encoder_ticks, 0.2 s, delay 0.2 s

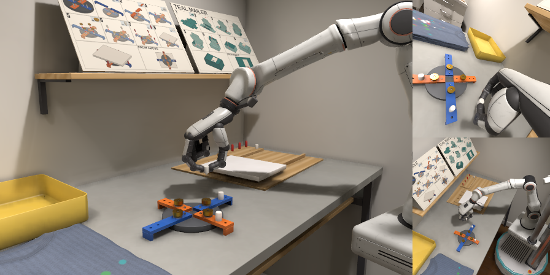R joints -36 14 101 19 43 -58, 503 428 85, -6 0 -100, 45 89 -3, 1, tips 24 51 154, 26 81 156, 9 64 88, -14 61 79, -31 60 72. Torso joints 368. Base. Camera -278 972 358, 81 -56 -18, -57 -82 0
1642,2210,3202,2267,2534,1393,1,24,51,154,26,81,156,9,64,88,-14,61,79,-31,60,72,368,0,0,2048

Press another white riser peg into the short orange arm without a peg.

1610,2440,2913,2301,2797,1149,0,29,75,141,31,58,143,9,64,89,-15,61,78,-31,60,72,368,0,0,2048
